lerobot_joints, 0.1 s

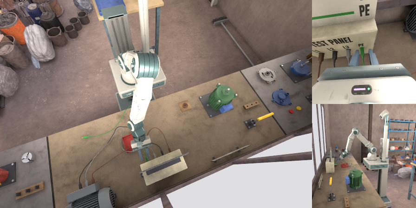R joints -9 40 -25 127 154 39 28, 609 -96 98, 75 -5 -66, -6 -100 1, 28. Torso joints 542. Base. Camera 689 -75 1044, -37 16 -92, 35 94 2
{"j1.pos": -8.9, "j2.pos": 40.3, "j3.pos": -24.9, "j4.pos": 127.2, "j5.pos": 154.5, "j6.pos": 38.6, "j7.pos": 27.6, "grip.pos": 25, "t1.pos": 542.2, "forward.pos": 0.0, "left.pos": 0.0, "turn_left.pos": 0.0}

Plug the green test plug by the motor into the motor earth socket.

{"j1.pos": -13.0, "j2.pos": 36.6, "j3.pos": -30.2, "j4.pos": 131.6, "j5.pos": 160.5, "j6.pos": 36.0, "j7.pos": 28.9, "grip.pos": 25, "t1.pos": 541.9, "forward.pos": 0.0, "left.pos": 0.0, "turn_left.pos": 0.0}
